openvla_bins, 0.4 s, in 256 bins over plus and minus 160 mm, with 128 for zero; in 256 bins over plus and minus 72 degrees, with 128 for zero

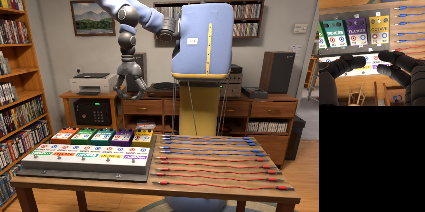R -134 -32 910, 2 95 32, 97 6 -23, 22, tips 0 -23 158, 15 21 160, -15 21 160. Base. Camera 537, -1 -95 -33

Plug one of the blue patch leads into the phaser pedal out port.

128 128 128 128 128 128 37 128 128 128 128 128 128 128 128 128 94 101 133
